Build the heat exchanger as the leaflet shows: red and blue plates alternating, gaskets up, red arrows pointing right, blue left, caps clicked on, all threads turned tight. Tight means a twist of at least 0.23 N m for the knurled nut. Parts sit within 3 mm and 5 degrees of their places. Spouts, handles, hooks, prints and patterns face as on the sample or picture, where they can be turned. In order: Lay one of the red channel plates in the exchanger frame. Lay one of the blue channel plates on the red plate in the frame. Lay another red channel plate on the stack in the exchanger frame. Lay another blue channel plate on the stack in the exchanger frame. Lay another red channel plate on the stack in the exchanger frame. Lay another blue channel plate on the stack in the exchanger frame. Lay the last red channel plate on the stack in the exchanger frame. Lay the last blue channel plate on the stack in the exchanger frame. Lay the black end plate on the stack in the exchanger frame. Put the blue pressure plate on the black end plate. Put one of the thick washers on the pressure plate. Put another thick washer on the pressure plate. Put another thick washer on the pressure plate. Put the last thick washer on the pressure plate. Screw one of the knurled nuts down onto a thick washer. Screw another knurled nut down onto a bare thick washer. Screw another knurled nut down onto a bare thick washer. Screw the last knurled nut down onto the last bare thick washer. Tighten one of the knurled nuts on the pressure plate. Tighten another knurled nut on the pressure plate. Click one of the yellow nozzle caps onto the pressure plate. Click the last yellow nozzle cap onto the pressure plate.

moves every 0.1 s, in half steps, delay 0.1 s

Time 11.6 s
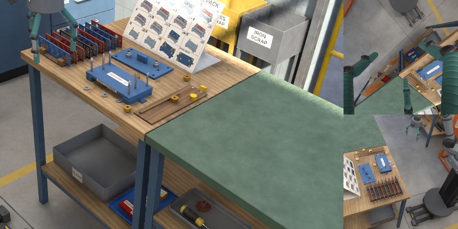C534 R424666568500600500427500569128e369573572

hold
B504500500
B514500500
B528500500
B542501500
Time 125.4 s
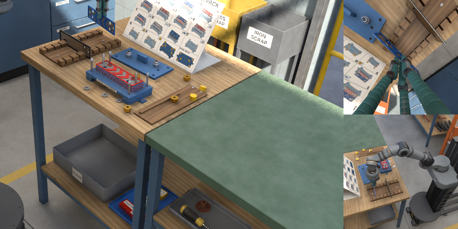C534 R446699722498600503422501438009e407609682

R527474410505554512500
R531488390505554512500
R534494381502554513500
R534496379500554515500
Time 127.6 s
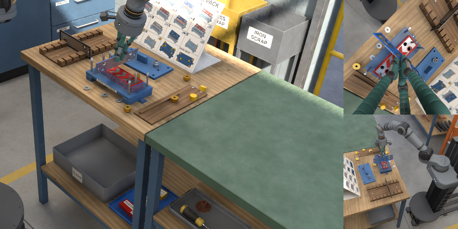C534 R471703639478595521430469565009e433611624

R496516499
R496516499
R500510500500500500521
R501506498
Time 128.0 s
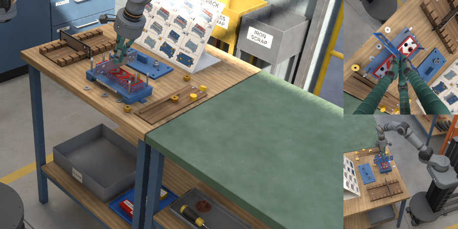C534 R470706639478595521430469565009e433612624

R501502498
hold
hold
hold
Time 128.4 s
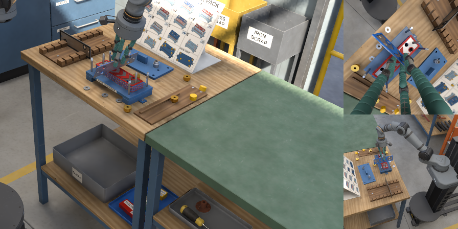C534 R470707639478595521430469565029e434612624

R500502500498500499500
R499512502492500491500
R498522506486500485500
R496526507480500482500
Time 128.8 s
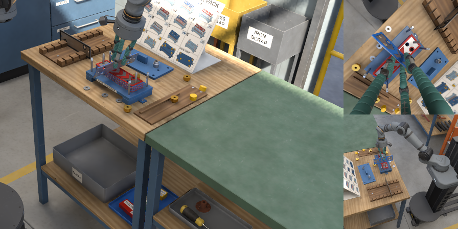C534 R470707638479596520430471565030e433611625

R496526507481500480500
R498526506481500480500
R499522504480500482511
R504514499489498488500
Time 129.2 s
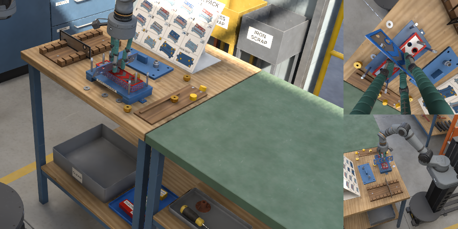C534 R470713640493599507428490568030e427606634

R511508493497498497521
R515502486
R513502485500500500519
R510502488
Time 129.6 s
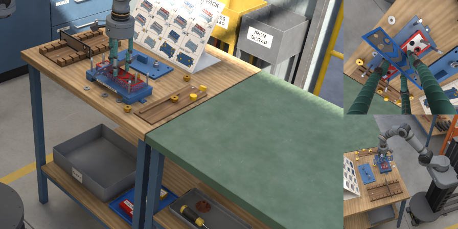C534 R471715639500600500427500568054e426605636

R510502488500500500519
R512502489
R512502489498500499511
R508502494
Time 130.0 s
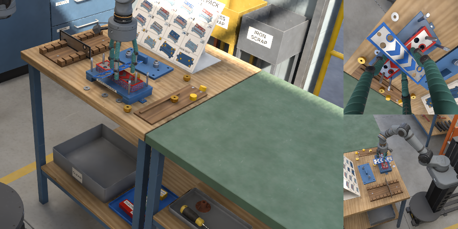C534 R474716636500600500427499568076e427607634

hold
hold
R500500500500500500486
hold
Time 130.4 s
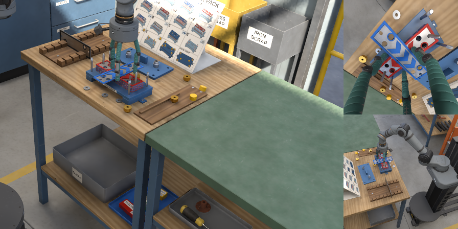C534 R475716635500600500427500568084e428607634

hold
hold
hold
hold
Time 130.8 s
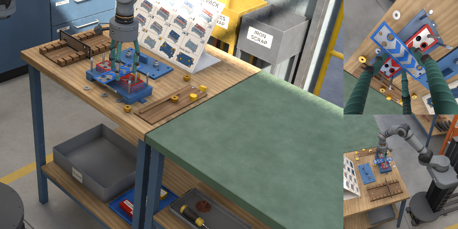C534 R475716635500600500427500568079e428607634

R500502500
hold
hold
R500490500500498500500
R500478500500494500500
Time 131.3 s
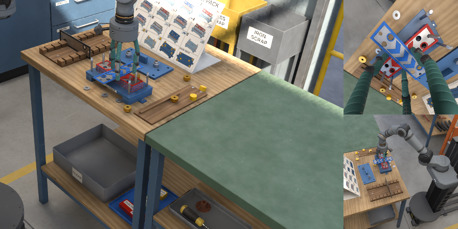C534 R475716635500600500427500568078e428607634

R499464502500482500500
R501456502500466500500
R501460504500448500500
R500468506500434500500
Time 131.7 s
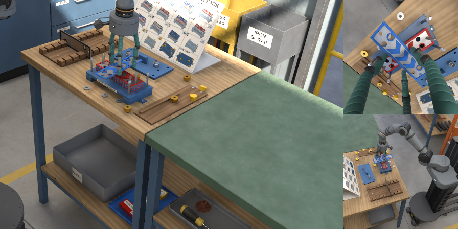C534 R475710636500600500420500560078e425604634

R497478510502426501500
R497486510501422502500
R499488510499420502500
R500488508500420500500
